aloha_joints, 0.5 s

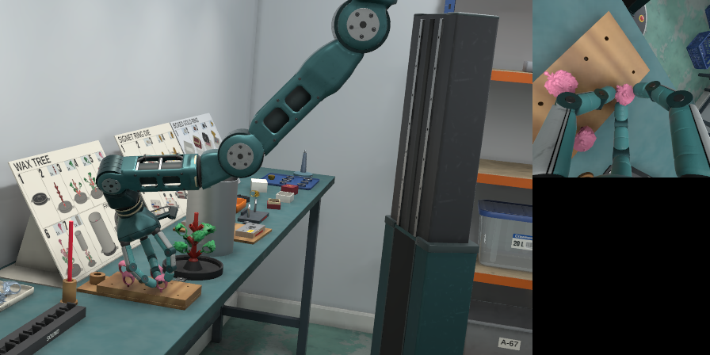R joints 14 32 51 -29 -101 -107, 435 -112 53, -38 28 -88, 16 96 24, 21, tips 0 -17 152, 23 13 153, -11 6 153. Torso joints 826. Base. Camera 567 1388 570, -22 -96 -19, -97 21 8
[0.236, 0.562, 0.885, -0.512, -1.754, -1.865, 0.14, 0.000, -0.017, 0.152, 0.023, 0.013, 0.153, -0.011, 0.006, 0.153, 0.826, 0.000, 0.000, 0.000]

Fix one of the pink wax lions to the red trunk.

[0.325, 0.526, 1.119, -0.357, -1.867, -1.846, 0.04, 0.000, -0.015, 0.152, 0.019, 0.011, 0.152, -0.008, 0.005, 0.151, 0.826, 0.000, 0.000, 0.000]
